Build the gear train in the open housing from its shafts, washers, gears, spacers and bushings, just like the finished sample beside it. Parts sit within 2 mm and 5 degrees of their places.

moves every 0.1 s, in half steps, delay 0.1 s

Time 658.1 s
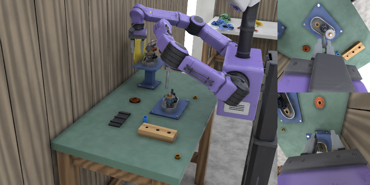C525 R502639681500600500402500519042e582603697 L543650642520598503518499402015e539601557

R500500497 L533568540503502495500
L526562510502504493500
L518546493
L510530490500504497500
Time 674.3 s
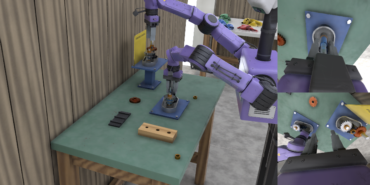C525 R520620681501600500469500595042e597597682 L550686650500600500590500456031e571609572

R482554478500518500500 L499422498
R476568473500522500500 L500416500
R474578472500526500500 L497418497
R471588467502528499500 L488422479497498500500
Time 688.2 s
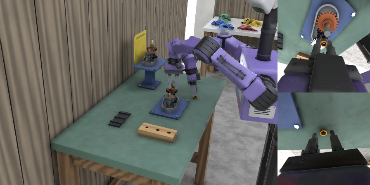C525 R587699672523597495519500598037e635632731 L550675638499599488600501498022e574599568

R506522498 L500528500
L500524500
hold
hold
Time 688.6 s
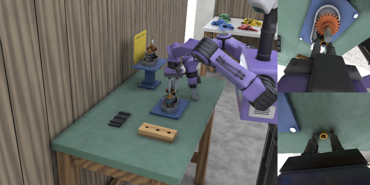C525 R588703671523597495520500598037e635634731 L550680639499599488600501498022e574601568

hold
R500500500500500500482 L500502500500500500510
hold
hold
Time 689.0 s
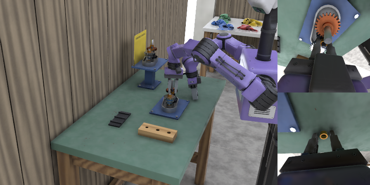C525 R588703671523597495520500598030e635634731 L550681638499599488600501498029e573601569

R500500500500500500497
hold
R500500500500500500497
R500500500500500500497
R500500500500500500497
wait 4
R497484500 L502484499e498498494
R490466500 L500466497502500499500
R477438493499500498500 L493438485507504499500
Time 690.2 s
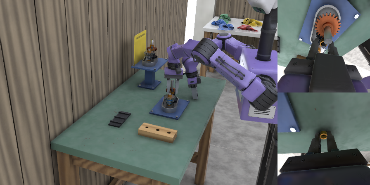C525 R588703671523597495520500598022e635634731 L550681639499599488600501498032e573601568

R462416485500500497500 L483422467512506498538
R446396475 L467420437513506500500
R435384465e435456471 L451430411512504498500e488470394
R428382458 L439458390510502500500e485484383
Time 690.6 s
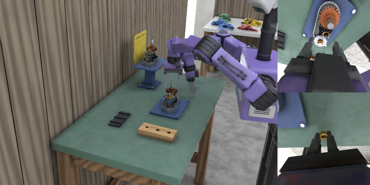C525 R583691670524597495520500598022e631629729 L548670635499600493600500495070e573596560

R424386454 L433482379507500499500e482500383
R416394450 L431506373504498499500
R410402447 L431518373504496499500
R408424444 L432526375
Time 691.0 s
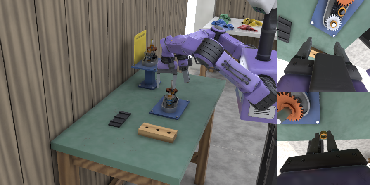C525 R571672663525597495520500598022e619621722 L537665616499600498600501495070e571595541

R412450443500500503500 L432530378502496499500e494528410
R425482452 L437530391e495530424
R441506463 L448528411500496500500e496530438
R461518478 L467520444e498518463
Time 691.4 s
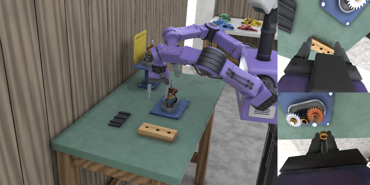C525 R556662653524597495520500598022e606614711 L526669596500600500600500497070e570599526

R477516488 L486510473
L497502493
R497504500
hold
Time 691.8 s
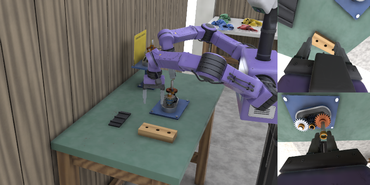C525 R551664650524597495520500598022e602615707 L522672589500600500600500498070e569601521

hold
R499508498
R499516498
R502524499
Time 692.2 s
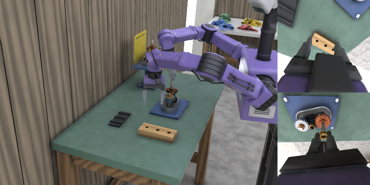C525 R551664650524597495520500598022e602615707 L522672588500600500600500498070e569601521

R502530499
R500538500
R500546500
R500548500
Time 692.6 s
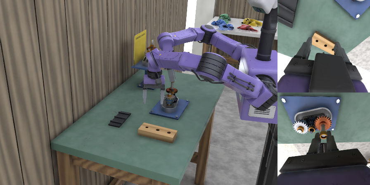C525 R551669650524597495520500598021e602618707 L522672589500600500600500498070e569601521

R500544500
R500536500
R500526500
R502516499
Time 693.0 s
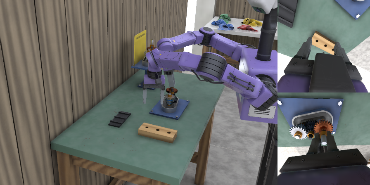C525 R551676650524597495520500598021e601621708 L522672589500600500600500498070e569601521

hold
hold
hold
R500502500500500500511
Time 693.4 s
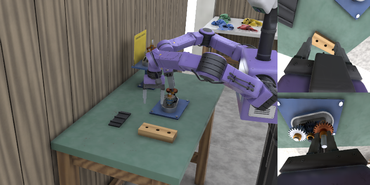C525 R551678650524597495520500598021e601622708 L522672589500600500600500498070e569601521

hold
hold
hold
hold
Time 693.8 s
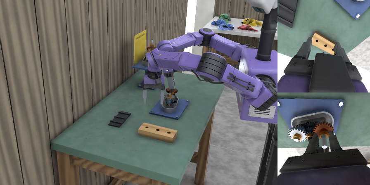C525 R551678650524597495520500598032e601622708 L522672589500600500600500498070e569601521

hold
R500484500
R500468500
R500448500
R501438502
R506426511501500504500
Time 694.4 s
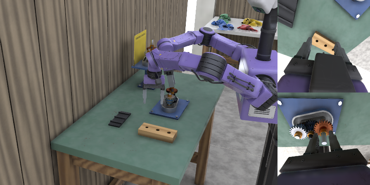C525 R551674650524597495520500598032e601620708 L522672589500600500600500498070e569601521

R510418525502500509538
R523416556503500513500
R532422587503500516500
R539444615504500517500
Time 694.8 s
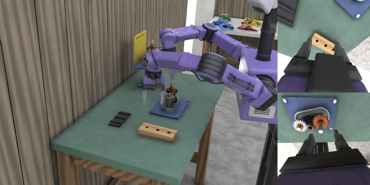C525 R552662654520598496520500598070e606614710 L522672588500600500600500498070e569601521

R542468631505500519500
R540494638505500519500
R537506637505500519500
R530514623504500515500
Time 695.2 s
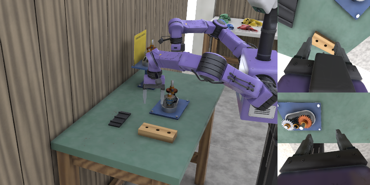C525 R558655673509600498520500598070e622613721 L522672589500600500600500498070e569601521

R524514602504500512500
R515512565503500507500
hold
hold
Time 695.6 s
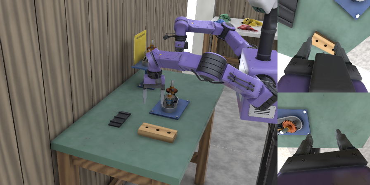C525 R563657691501600499520500598070e636618728 L522672589500600500600500498070e569601521

hold
hold
hold
hold
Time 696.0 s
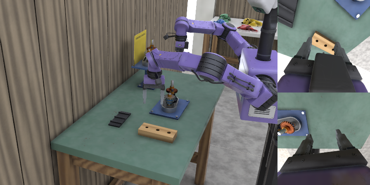C525 R563657692500600500520500598070e637618729 L522672588500600500600500498070e569601521

hold
hold
hold
hold
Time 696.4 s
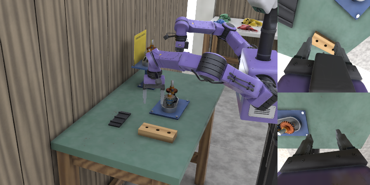C525 R563657692500600500520500598070e637618729 L522672589500600500600500498070e569601521

hold
hold
hold
hold
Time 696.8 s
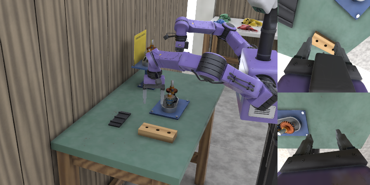C525 R563657692500600500520500598070e637618729 L522672589500600500600500498070e569601521

done
